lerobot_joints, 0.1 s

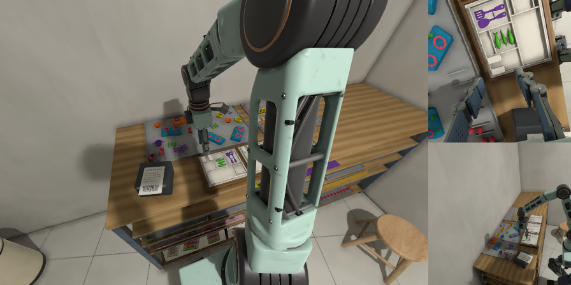R joints 21 15 24 111 -10 55 -78, 454 -9 122, 0 -4 -100, -100 6 0, 57. Torso joints 263. Base. Camera -4 108 603, 67 -23 -70, -33 -94 0
{"j1.pos": 20.7, "j2.pos": 15.5, "j3.pos": 24.0, "j4.pos": 111.5, "j5.pos": -10.1, "j6.pos": 55.2, "j7.pos": -78.4, "grip.pos": 41, "t1.pos": 263.3, "forward.pos": 0.0, "left.pos": 0.0, "turn_left.pos": 0.0}

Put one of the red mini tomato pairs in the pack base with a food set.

{"j1.pos": 11.9, "j2.pos": 20.6, "j3.pos": 24.6, "j4.pos": 104.7, "j5.pos": -14.1, "j6.pos": 58.3, "j7.pos": -65.8, "grip.pos": 41, "t1.pos": 263.3, "forward.pos": -0.1, "left.pos": -0.2, "turn_left.pos": 0.0}
